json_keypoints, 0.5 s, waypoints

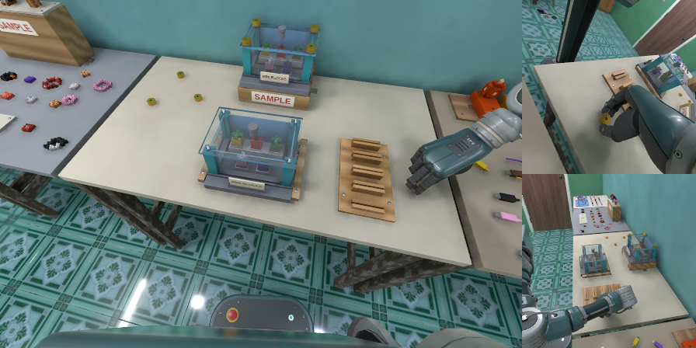R 391 -364 16, 1 0 -100, -34 94 0, 19, tips 14 28 125, 25 62 126, 7 62 126, -10 40 66, -21 39 59. Base. Head 2 57. Camera 122 -2 455, 55 2 -84, 4 -100 0
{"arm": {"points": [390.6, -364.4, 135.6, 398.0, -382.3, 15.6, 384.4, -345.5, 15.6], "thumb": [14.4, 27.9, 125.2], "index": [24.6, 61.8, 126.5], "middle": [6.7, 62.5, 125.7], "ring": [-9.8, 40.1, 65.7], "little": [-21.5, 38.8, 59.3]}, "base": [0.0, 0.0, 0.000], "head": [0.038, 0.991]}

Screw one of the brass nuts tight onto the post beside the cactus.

{"arm": {"points": [392.4, -360.3, 151.6, 396.9, -370.2, 31.6, 389.2, -349.4, 31.6], "thumb": [16.6, 47.9, 119.5], "index": [22.3, 50.9, 122.8], "middle": [5.6, 55.7, 122.9], "ring": [-9.8, 40.1, 62.7], "little": [-20.5, 40.0, 56.0]}, "base": [0.0, 0.1, 0.000], "head": [0.036, 0.991]}
